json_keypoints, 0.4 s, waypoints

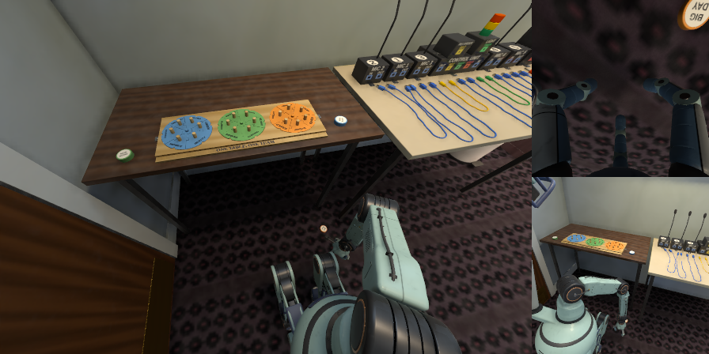R 225 -263 103, -1 0 -100, 18 -98 0, 74, tips 0 -45 147, 39 23 147, -39 23 147. Base. Head -12 56. Camera 92 195 1253, 55 -12 -83, -21 -98 0
{"arm": {"points": [225.9, -263.6, 222.8, 216.8, -217.1, 102.9, 233.4, -309.7, 102.7], "thumb": [0.0, -45.3, 146.9], "index": [38.9, 22.7, 147.0], "middle": [-38.7, 22.5, 147.0]}, "base": [0.0, 0.0, 0.000], "head": [-0.210, 0.977]}

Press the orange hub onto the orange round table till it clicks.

{"arm": {"points": [214.9, -240.1, 188.7, 208.4, -193.3, 68.8, 220.3, -286.8, 68.7], "thumb": [0.0, -45.4, 146.9], "index": [39.1, 22.9, 147.0], "middle": [-38.8, 22.7, 147.0]}, "base": [0.1, 0.0, 0.000]}
